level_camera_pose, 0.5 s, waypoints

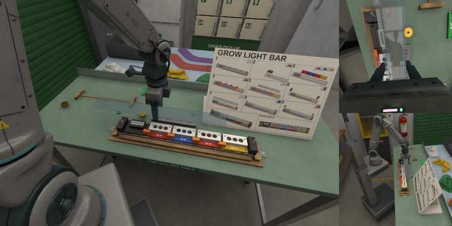R -38 410 426, 0 100 0, 19 0 98, 57. Base. Camera 509, 1 71 71, 100 -1 0
R491602356500600500519500598057 B500500500

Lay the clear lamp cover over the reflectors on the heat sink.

R513604341500600500519500598047
